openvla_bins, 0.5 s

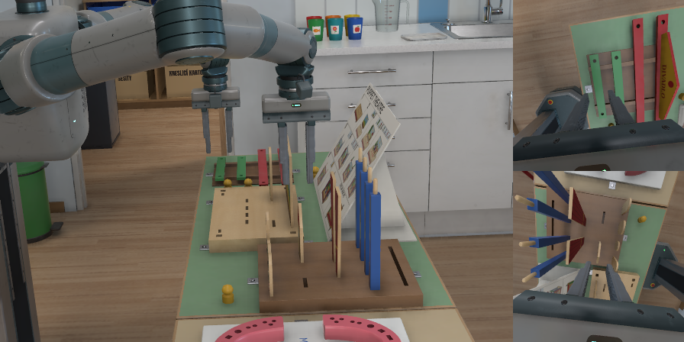R 82 12 1547, 4 95 32, -100 4 0, 36. L -104 -64 2154, 4 95 31, 100 -4 0, 46. Base. Camera 660, -4 -95 -31

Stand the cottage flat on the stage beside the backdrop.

132 189 142 129 128 129 72 128 128 128 128 128 128 92 128 128 128
